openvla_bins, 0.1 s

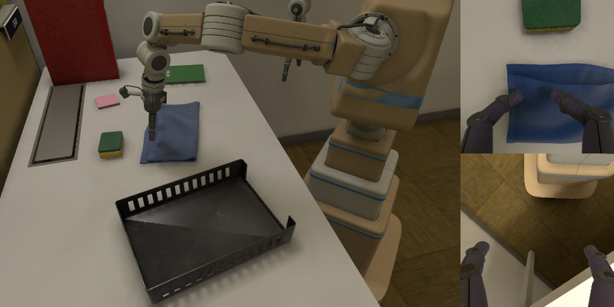R 237 -321 1332, 0 77 64, -50 55 -67, 126, tips 0 -74 146, 0 74 147. L -228 -66 1012, -16 74 65, -13 -67 73, 36, tips 0 27 146, 0 -26 146. Camera 672, 0 -77 -64

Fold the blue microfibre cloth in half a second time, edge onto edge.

128 128 128 128 128 128 255 128 128 128 128 128 128 128 136 123 126 133 130 73 128 128 128 128 128 128
